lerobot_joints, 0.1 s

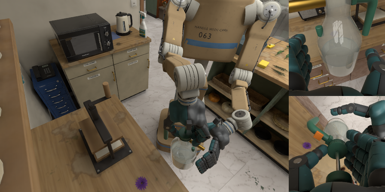R joints 67 11 51 -155 111 101, 698 -130 268, 3 16 -99, -10 98 15, 44, tips 0 -36 180, 43 33 183, 14 33 183, -14 33 183, -43 33 183. L joints 30 -5 66 55 -53 17, 688 -74 125, 50 -77 -39, -86 -49 -12, 150, tips 0 90 180, 43 -86 183, 14 -86 183, -14 -86 183, -43 -86 183. Torso joints 686. Camera 1046 -230 797, -69 -13 -71, -19 98 1
{"right_j1.pos": 66.9, "right_j2.pos": 10.7, "right_j3.pos": 51.1, "right_j4.pos": -155.1, "right_j5.pos": 110.9, "right_j6.pos": 101.2, "right_grip.pos": 28, "right_thumb_x.pos": 0.0, "right_thumb_y.pos": -36.3, "right_thumb_z.pos": 180.2, "right_index_x.pos": 42.7, "right_index_y.pos": 33.0, "right_index_z.pos": 183.4, "right_middle_x.pos": 14.2, "right_middle_y.pos": 33.1, "right_middle_z.pos": 183.4, "right_ring_x.pos": -14.2, "right_ring_y.pos": 33.1, "right_ring_z.pos": 183.4, "right_little_x.pos": -42.7, "right_little_y.pos": 33.0, "right_little_z.pos": 183.4, "left_j1.pos": 30.3, "left_j2.pos": -4.8, "left_j3.pos": 66.1, "left_j4.pos": 54.8, "left_j5.pos": -52.9, "left_j6.pos": 17.3, "left_grip.pos": 96, "left_thumb_x.pos": 0.0, "left_thumb_y.pos": 89.8, "left_thumb_z.pos": 180.5, "left_index_x.pos": 42.7, "left_index_y.pos": -86.5, "left_index_z.pos": 183.5, "left_middle_x.pos": 14.2, "left_middle_y.pos": -86.5, "left_middle_z.pos": 183.5, "left_ring_x.pos": -14.2, "left_ring_y.pos": -86.5, "left_ring_z.pos": 183.5, "left_little_x.pos": -42.7, "left_little_y.pos": -86.5, "left_little_z.pos": 183.5, "t1.pos": 685.9}

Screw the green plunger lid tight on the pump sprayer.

{"right_j1.pos": 63.8, "right_j2.pos": 13.6, "right_j3.pos": 56.4, "right_j4.pos": -151.4, "right_j5.pos": 111.8, "right_j6.pos": 104.0, "right_grip.pos": 18, "right_thumb_x.pos": 0.0, "right_thumb_y.pos": -16.8, "right_thumb_z.pos": 173.9, "right_index_x.pos": 42.7, "right_index_y.pos": 24.3, "right_index_z.pos": 181.3, "right_middle_x.pos": 14.2, "right_middle_y.pos": 24.3, "right_middle_z.pos": 181.3, "right_ring_x.pos": -14.2, "right_ring_y.pos": 23.2, "right_ring_z.pos": 180.6, "right_little_x.pos": -42.7, "right_little_y.pos": 24.3, "right_little_z.pos": 181.3, "left_j1.pos": 26.5, "left_j2.pos": -2.9, "left_j3.pos": 74.1, "left_j4.pos": 54.5, "left_j5.pos": -57.1, "left_j6.pos": 20.1, "left_grip.pos": 96, "left_thumb_x.pos": 0.0, "left_thumb_y.pos": 90.0, "left_thumb_z.pos": 180.5, "left_index_x.pos": 42.7, "left_index_y.pos": -86.4, "left_index_z.pos": 183.6, "left_middle_x.pos": 14.2, "left_middle_y.pos": -86.4, "left_middle_z.pos": 183.6, "left_ring_x.pos": -14.2, "left_ring_y.pos": -86.4, "left_ring_z.pos": 183.5, "left_little_x.pos": -42.7, "left_little_y.pos": -86.4, "left_little_z.pos": 183.5, "t1.pos": 686.1}
